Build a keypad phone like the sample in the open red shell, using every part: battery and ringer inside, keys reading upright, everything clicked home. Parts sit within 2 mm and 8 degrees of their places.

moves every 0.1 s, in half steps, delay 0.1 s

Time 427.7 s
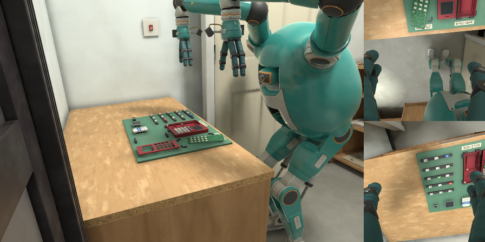C520 R502525526500600500519500402126t500425646i512574647m488574647e573481507 L539526451500600500481500598126t500575645i512426647m488426647e587481396

hold
B500501500
B501504501
B502508502
B503512502
B503516503
B504519504
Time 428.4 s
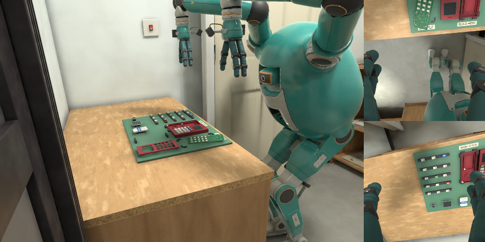C520 R502525522500600500520500402126t500425646i512574647m488574647e573481504 L539526448500600500480500598126t500575645i512426647m488426647e587481393

B505522505
B506525505
B507528506
B507531507
B507533507
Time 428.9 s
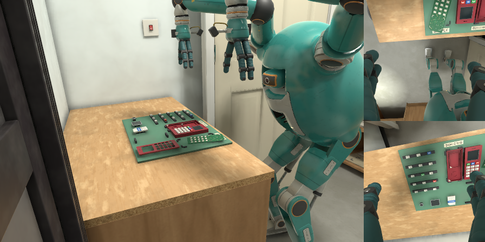C520 R501525506500600500522500402126t500425646i512574647m488574647e573481489 L540526433501600500478500598126t500575645i512426647m488426647e589481379

B507534507
B508536507
B508537508
B508537508
B509538508
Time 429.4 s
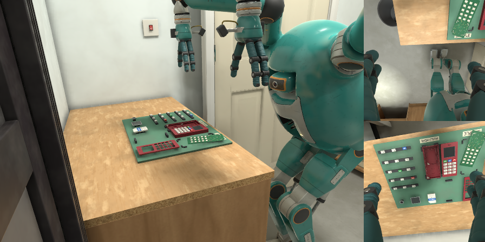C520 R502525483500600500524500403126t500425646i512574647m488574647e574481468 L542526410501600500476500597126t500575645i512426647m488426647e593481358

B509538508
B508537508
B508535507
B507534507
B507532507
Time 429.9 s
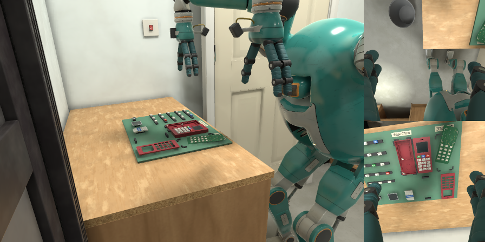C520 R502525457500600500527500404126t500425646i512574647m488574647e575481445 L545526386500600500473500596126t500575645i512426647m488426647e598481336

B507530506
B506528506
B505525505
B505521504
B505518504
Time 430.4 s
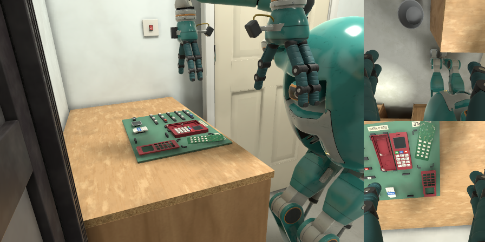C520 R503526439500600500529500404126t500425646i512574647m488574647e576481427 L548526369501600500471500596126t500575645i512426647m488426647e602481318

B504515503
B502512502
B501508502
hold
hold
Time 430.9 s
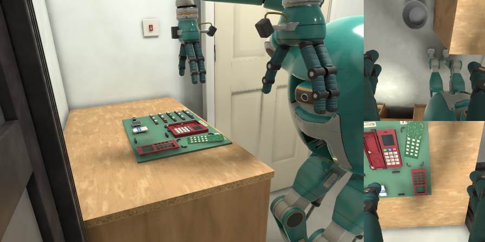C520 R504526429500600500530500405126t500425646i512574647m488574647e577481418 L549526359501600500469500595126t500575645i512426647m488426647e604481310

hold
hold
hold
hold
hold
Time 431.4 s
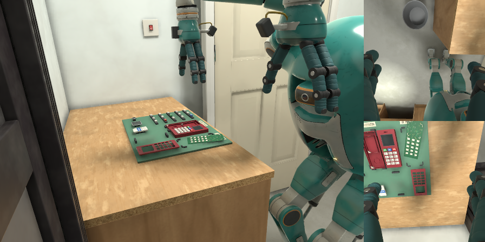C520 R504525429500600500531500405126t500425646i512574647m488574647e577481418 L550526359501600500469500595126t500575645i512426647m488426647e604481310

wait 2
R500500503502498499500
R497502507504496499500
R496504508506494498500
R494506512508490497500e489512498
R491506516510488498500e486516498
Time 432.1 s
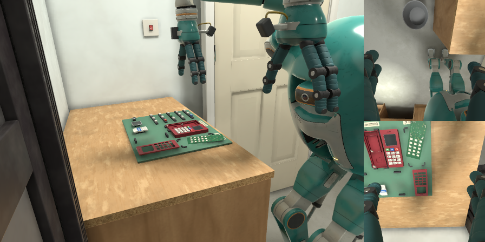C520 R504526430501600503533502406126t500425646i512574647m488574647e576481418 L550526359501600500469500595126t500575645i512426647m488426647e604481310

R493506517512486496500e486516498
R492508523515484494500e482518498
R488508525517480493500e482520498
R489510527519478492500e479524498
R489510530522478490500e479530498
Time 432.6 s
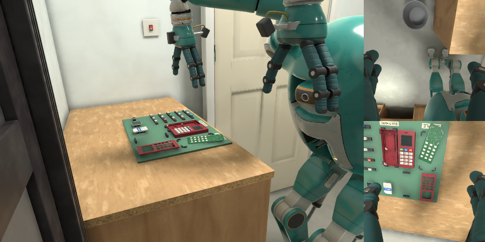C520 R502528435503599514545511412126t500425646i512574647m488574647e572486418 L550526359500600500469500595126t500575645i512426647m488426647e604481310

R488510532524476486500e473534499
R488508535526472484500e476530500
R489508537526470482500e476534500
R489508537528470478500e476544500
R488508535533470474500e472546502
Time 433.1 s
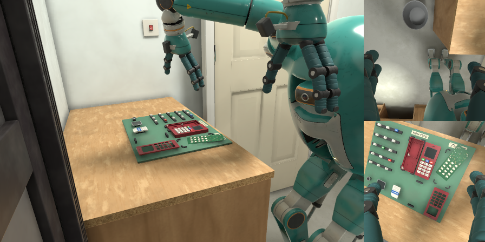C520 R498530446510591539570522432126t500425646i512574647m488574647e565494418 L550526359500600500469500595126t500575645i512426647m488426647e604481310

R490506534534470472500e475546503
R491504533535470466500e472554505
R492502530534470462500e473558507
R491504526536470458500e479562508
R492504520538472454500e480564509
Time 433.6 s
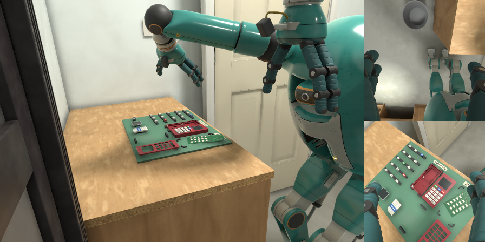C520 R496531456518569570591514462126t500425646i512574647m488574647e558508419 L550526359501600500469500595126t500575645i512426647m488426647e604481310

R493500515542476451500e482566513
R492496513545482456500e481568515
R486484515549490473500e485568520
R478466518556496503500e482562523
R475444520560498534500e482552523
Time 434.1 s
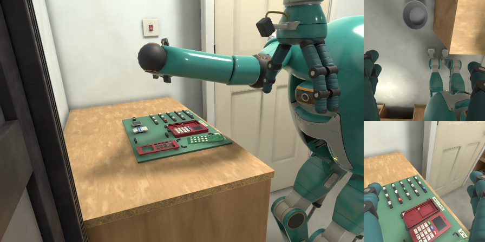C520 R493529461521527594597488481126t500425646i512574647m488574647e552526423 L550526359500600500469500595126t500575645i512426647m488426647e604481310

R474426516564496557500e480542524
R477418506565490569500e479540527
R484416494568484572500e482542527
R490418478570478573500e486544529
R496426459572470569500e486546529
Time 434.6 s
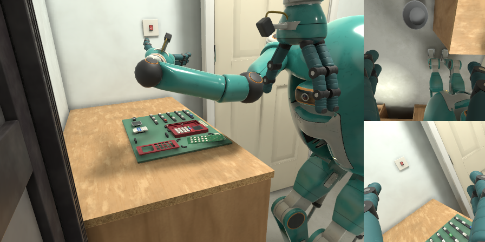C520 R487510464516482597591541493126t500425646i512574647m488574647e547538429 L550526359500600500469500595126t500575645i512426647m488426647e604481310

R500434441575464565500e488546532
R506446425576460559500
R511456412579456554500
R516460408584458547500
R519456416589472540500
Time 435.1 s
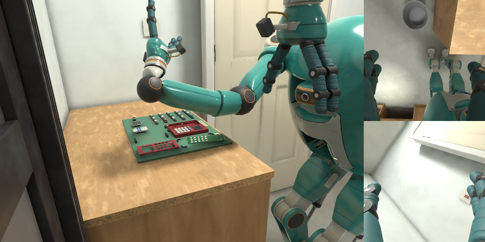C520 R487490448516431571542569558126t500425646i512574647m488574647e543551438 L550526359500600500469500595126t500575645i512426647m488426647e604481310

R522452426592492534500e453538586
R520460435588512529500e446530601
R519482436583524525500e450520603
R514508429582530523500e455512607
R507538427579532523500e462506610
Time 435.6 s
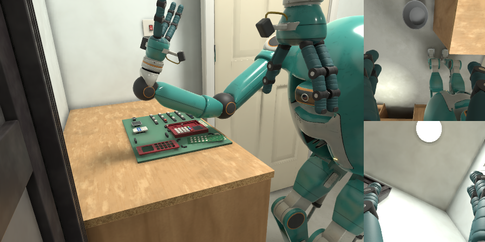C520 R493478425536407501519509598126t500425646i512574647m488574647e532559460 L550526359501600500469500595126t500575645i512426647m488426647e604481310

R500568430577534519500e469504612
R490594436576538518500e477500614
R483616451574538519500e483492612
R475634468570538520500e489486610
R469650487567536519500e496482610
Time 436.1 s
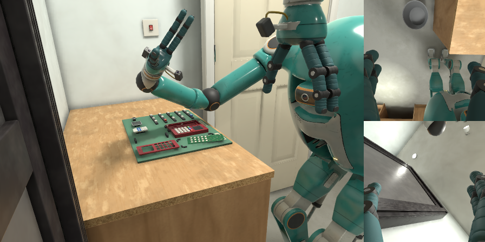C520 R493501402537447424553445564126t500425646i512574647m488574647e525560490 L550526359500600500469500595126t500575645i512426647m488426647e604481310

R467658508565534520500e501476607
R471660528564532521500e505468601
R481650540561522518500e504454590
R501624540561508514500e494438568
R518584533559494508500e481422540
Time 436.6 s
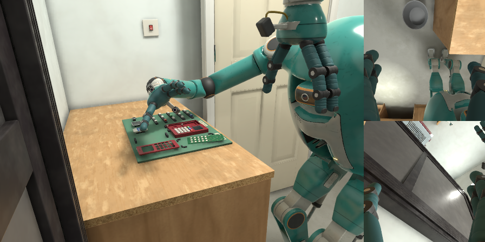C520 R485545404515508401576435506126t500425646i512574647m488574647e525553517 L550526359500600500469500595126t500575645i512426647m488426647e604481310

R527546528556488500500e474414516
R523524530554490497500e475412503
R515518539553494495500e480416499
R504512548551498493500e484420499
R497508556548504496500e489428498
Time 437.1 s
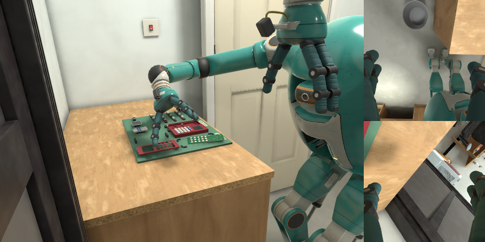C520 R490561414521556420577440478126t500425646i512574647m488574647e520531523 L550526359500600500469500595126t500575645i512426647m488426647e604480310

R490504563548510498500e496430505
R486500568545514498500e500432507
R484496572543516499500e504440509
R483490573539518500500e506442505
R483488573536520499500e510450510
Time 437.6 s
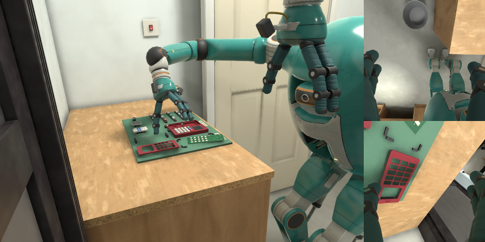C520 R487562433516585449571455446126t500425646i512574647m488574647e519512525 L550526359501600500469500595126t500575645i512426647m488426647e604481310

R482486571533520502500e510454510
R486488571533522502500e510458510
R485476566528522502500e514458510
R489482564526522502500e512468511
R488486560524520503500e512474511
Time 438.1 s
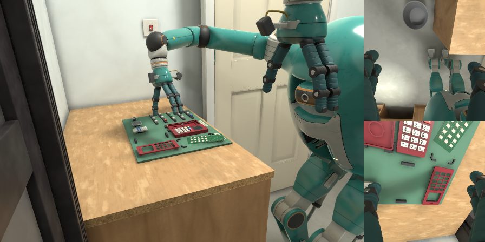C520 R483559451508596473559474424126t500425646i512574647m488574647e523499528 L550526359500600500469500595126t500575645i512426647m488426647e604480310

R489482554519518503500e514470510
R493486549517518503500e510478508
R496482544516518501500e511482509
R495484538513514501500e511484509
R497492534511512502500e506490505
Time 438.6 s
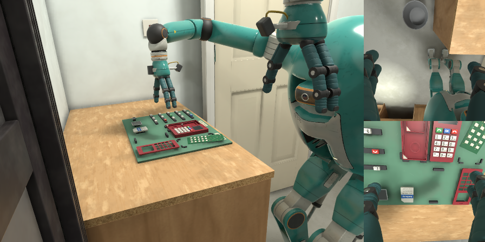C520 R480554467502600491544491411126t500425646i512574647m488574647e526493531 L550526359500600500469500595126t500575645i512426647m488426647e604480310

R497488527509510503500e508484504
R499492520506508501500
R500496514504506499500
R500496507
hold
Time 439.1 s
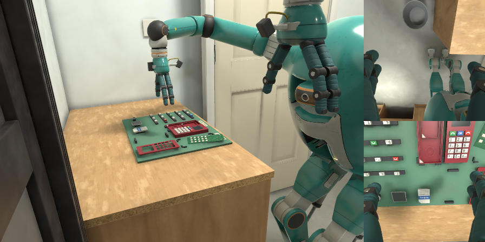C520 R480552475500600499534499406126t500425646i512574647m488574647e528490533 L550526359501600500469500595126t500575645i512426647m488426647e604481310

hold
R497502500t500502500i500498500m500498500
R492506499t500511500i500489500m500489500
R489506498t500512500i500488500m500488500
R489506495t500511500i500489500m500489500
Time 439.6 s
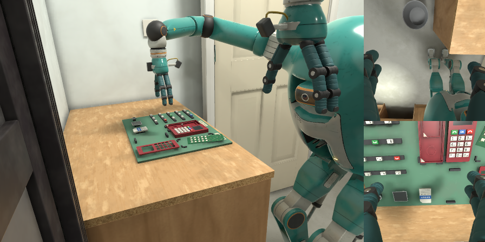C520 R478552475500600500534500406118t500432646i512567647m488567647e528490532 L550526359501600500469500595126t500575645i512426647m488426647e604481310

R489506495t500508499i500490499m500490499
R488506496t500506500i500489500m500489500
R485508496498502501500t500505500i500489500m500489500
R484510494t500506500i500488500m500488500
R484510494t500507500i500489500m500489500
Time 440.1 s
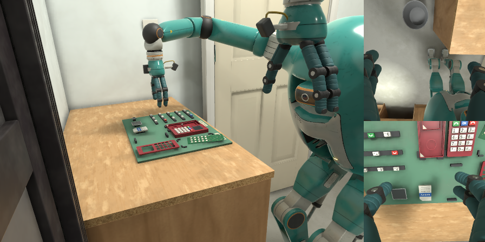C520 R475554474500600499533499406090t500443646i512551647m488551647e526491530 L550526359501600500469500595126t500575645i512426647m488426647e604481310

R484508494t500508500i500488500m500488500
R481510494t500509500i500488500m500488500
R481512494t500509500i500488500m500488500
R479512495497500500500t500509500i500488500m500488500
R479512495t500508500i500488500m500488500
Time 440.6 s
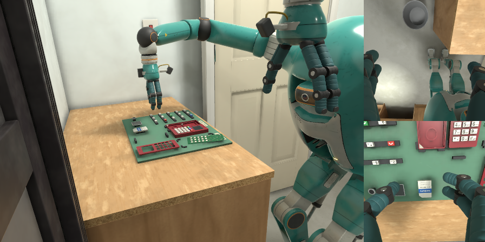C520 R470557472500600499533499406061t500455646i512533647m488533647e523493526 L550526359501600500469500595126t500575645i512426647m488426647e604481310

R481514494t500511500i500495500m500495500
R480514492t500512500i500494500m500494500
R480514492t500512500
R481514494498502501500t500502500i500498500m500498500
R482514495t500509498i500491498m500491498
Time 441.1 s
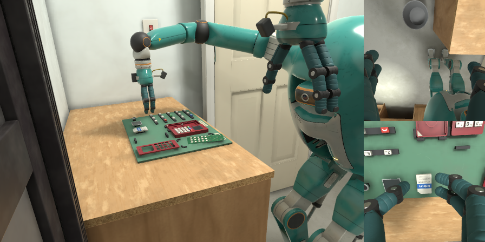C520 R464561470501600498533497406035t500471646i512523647m488523647e520496521 L550526359501600500469500595126t500575645i512426647m488426647e604481310

R485512496t500504500i500499500m500499500
R487512495499500498500t500509497i500494498m500494498
R487512495t500518494i500489496m500489496
R488514496t500501501i500503501m500503501
R488512496498500501500i500506502m500506502
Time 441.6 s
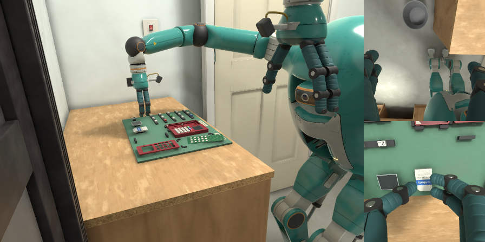C520 R460564469501600496532496405012t500485642i512514644m488514644e518499517 L550526359501600500469500595126t500575645i512426647m488426647e604481310

R488512496
R491512497t500496501
R492512496
R493510497
R494510499
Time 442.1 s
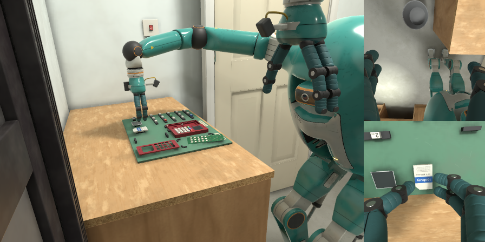C520 R457568468501600496532496405027t500477646i512522647m488522647e517501515 L550526359501600500469500595126t500575645i512426647m488426647e604481310

R494510499
R496508498
R496506498
R497506500
R499506498
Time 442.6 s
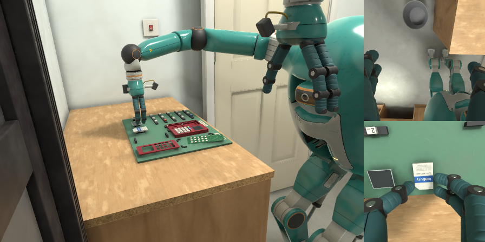C520 R456570468501600496532496405027t500477646i512522647m488522647e516502513 L550526359501600500469500595126t500575645i512426647m488426647e604481310

R500506500
R498504501
R498502501
hold
hold
R500512500
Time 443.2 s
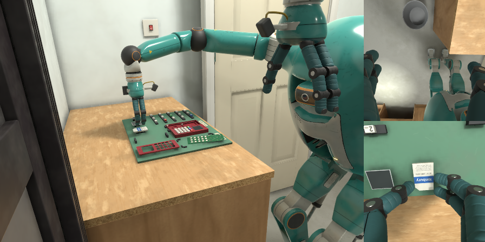C520 R456571468501600496532496405027t500477646i512522647m488522647e516503513 L550526359501600500469500595126t500575645i512426647m488426647e604481310

R500524500
R500526500
R498520501
R500514500
R500510500
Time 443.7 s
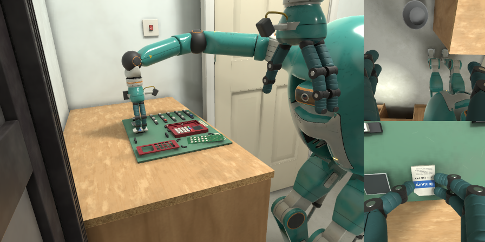C520 R456576468501600496532496405027t500477646i512522647m488522647e516505513 L550526359501600500469500595126t500575645i512426647m488426647e604481310

hold
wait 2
Ri500495500m500495500
hold
Ri500494500m500495500
R500502500i500494500m500494500
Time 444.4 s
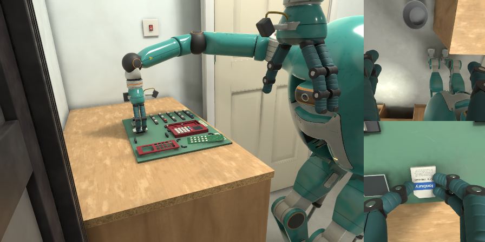C520 R456577468501600496532496405025t500477646i512519647m488519647e516506513 L550526359501600500469500595126t500575645i512426647m488426647e604481310

Ri500494500m500494500
Ri500494500m500494500
Rt500502499i500498499m500499499
Rt500505498i500497498m500497498
Rt500507498i500496498m500496498
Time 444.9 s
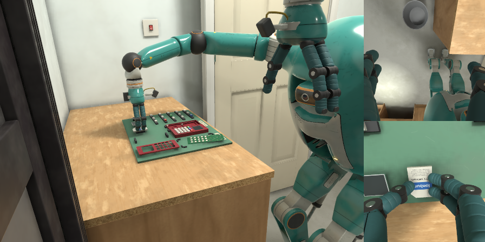C520 R456577468501600496532496405019t500477645i512513647m488513647e516506513 L550526359500600500469500595126t500575645i512426647m488426647e604481310

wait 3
R500498500
R500492500
R500484500
R500480500
R500480500
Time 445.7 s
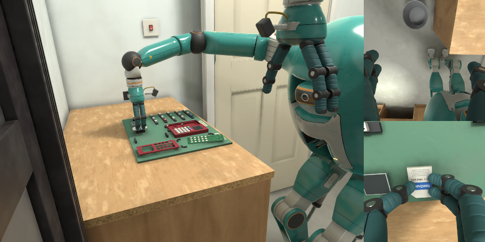C520 R456575468501600496532496405018t500478645i512514647m488514646e516505513 L550526359501600500469500595126t500575645i512426647m488426647e604481310

R500480500
R500484500
hold
hold
hold
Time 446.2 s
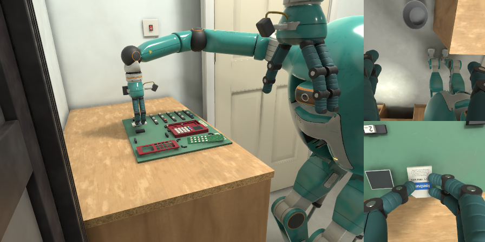C520 R456571468501600496532496405018t500478645i512514647m488514646e516503513 L550526359501600500469500595126t500575645i512426647m488426647e604481310

R517494503
R537490508e515478536
R557488512e521472551
R574488515e531476561
R586492518e535476564
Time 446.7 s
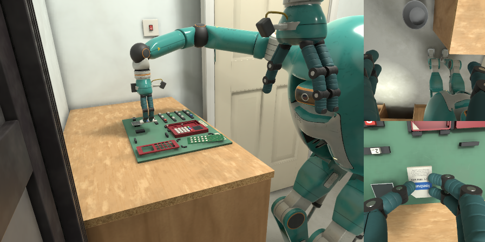C520 R465569470500600496532496405018t500478645i512514647m488514646e519499520 L550526359501600500469500595126t500575645i512426647m488426647e604481310

R594496520e540478565
R600502521
R597506520
R587508517
R578516514
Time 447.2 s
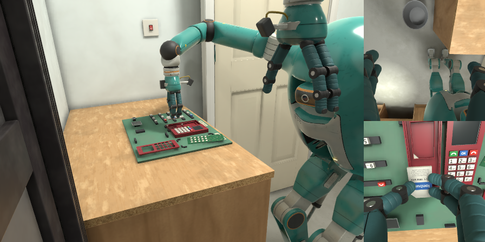C520 R491569475500600496532496405018t500478645i512514647m488514646e530495538 L550526359500600500469500595126t500575645i512426647m488426647e604481310

R560524512
R541526510
R522524504
R508520501
R500512500
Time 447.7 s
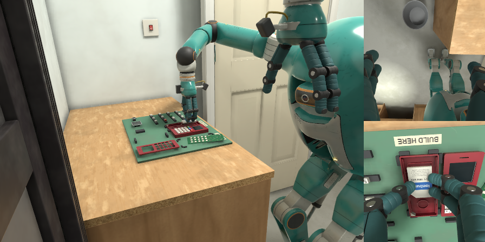C520 R503575478500600496532496405018t500478645i512514647m488514646e535496544 L550526359501600500469500595126t500575645i512426647m488426647e604481310

hold
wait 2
R500502500
R500506500
R502508499
R500508500
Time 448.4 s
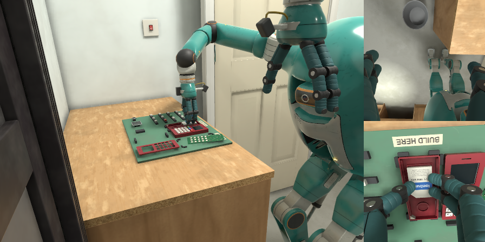C520 R503577478501600496532496405018t500478645i512514647m488514646e535497544 L550526359501600500469500595126t500575645i512426647m488426647e604481310

R500508500
R500506500
hold
R500504500
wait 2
Rt500505499i500497499m500497499
Rt500502499i500502499m500501499
Rt500499500i500507500m500506500
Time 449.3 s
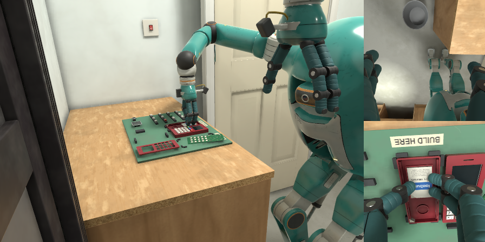C520 R503578478501600496532496405018t500478645i512514647m488514646e534497544 L550526359501600500469500595126t500575645i512426647m488426647e604481310

Ri500508500m500508500
Rt500497501i500508501m500508501
hold
R500498500
R500492500t500497502i500504501
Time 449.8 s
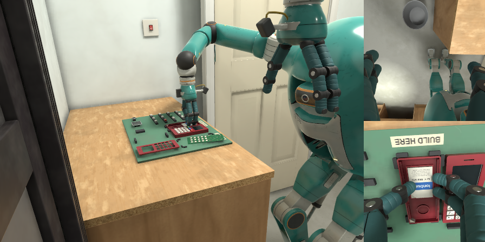C520 R503579478501600496532496405024t500479645i512520646m488520646e534497544 L550526359501600500469500595126t500575645i512426647m488426647e604481310

R500486500t500497501m500503500
R500480500i500501500m500501500
R500480500t500501500i500499500
R500482500m500499500
R500486500
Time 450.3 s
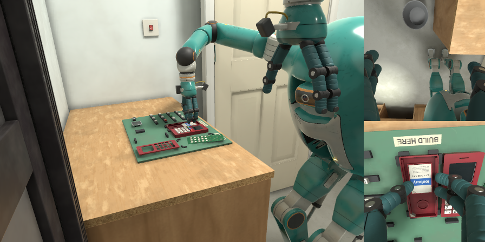C520 R504575478501600496532496405030t500476646i512523647m488523647e535496545 L550526359501600500469500595126t500575645i512426647m488426647e604481310

hold
hold
hold
R480494507t500506500i500494500m500495500
R458488517e498494497
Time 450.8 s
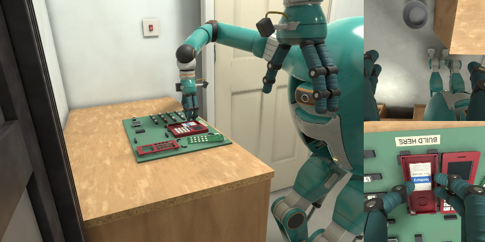C520 R503573478501600496532496405028t500477646i512522647m488522647e536496545 L550526359501600500469500595126t500575645i512426647m488426647e604481310

R439486525t500506500i500494500m500495500e495494493
R427488531t500502499i500499499m500499500e489500488
R418492536t500505498i500496499m500497499e484506484
R411492537t500501500i500498500m500497500e482506481
R410494539t500503499i500498499m500498499e478508476
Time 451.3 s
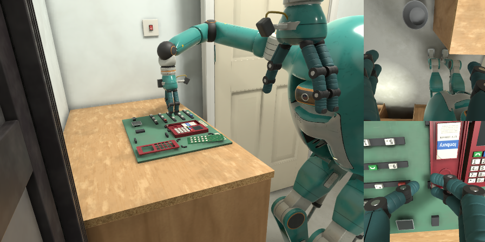C520 R486569485501600496532496405015t500484645i512516646m488517646e533495542 L550526359500600500469500595126t500575645i512426647m488426647e604481310

R410496539t500505499i500496499m500497499
R409498537498500501500t500499500i500500501m500499500
R409502537i500501501m500500501
R413504536
R422508535
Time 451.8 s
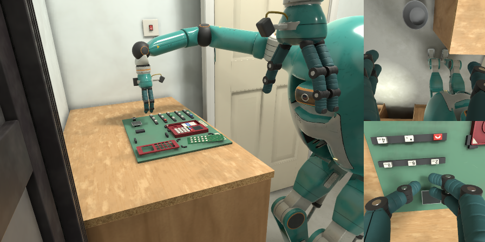C520 R458569496502600494532494406012t500485645i512514647m488515646e525499533 L550526359500600500469500595126t500575645i512426647m488426647e604481310

R432508528
R443508523
R458508517500500500500
R474510511
R487506506501500502500
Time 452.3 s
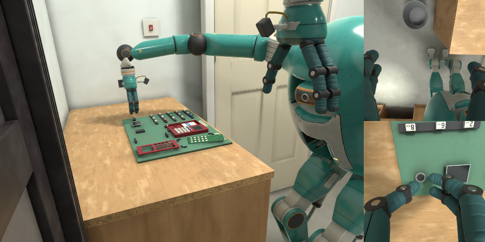C520 R443571502502600494533493406013t500484645i512515647m488515647e517508517 L550526359501600500469500595126t500575645i512426647m488426647e604481310

hold
R498498501
hold
hold
R498514501
